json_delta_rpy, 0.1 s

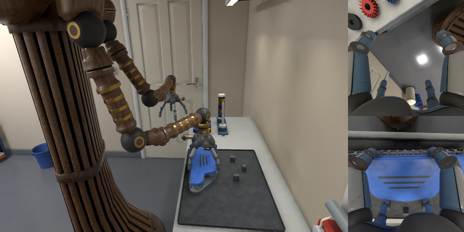R 553 -63 72, -1 0 -100, 88 48 0, 186, tips 0 -105 179, 95 -13 182, -7 101 180, -103 10 180. L 481 552 143, 0 0 -100, 0 -100 0, 195, tips 0 110 179, 110 0 179, 0 -110 179, -110 0 179. Base. Camera 252 -1084 775, 13 92 -37, 98 -17 -6

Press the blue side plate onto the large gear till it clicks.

{"right": {"position": {"x": 0.0, "y": 0.1, "z": 1.0}, "grip": 0.89, "thumb": {"thumb_x": 0.0, "thumb_y": -18.1, "thumb_z": -3.0}, "index": {"index_x": 28.0, "index_y": -4.5, "index_z": 0.0}, "middle": {"middle_x": -2.0, "middle_y": 28.6, "middle_z": -0.5}, "ring": {"ring_x": -30.5, "ring_y": 2.6, "ring_z": -1.5}}}
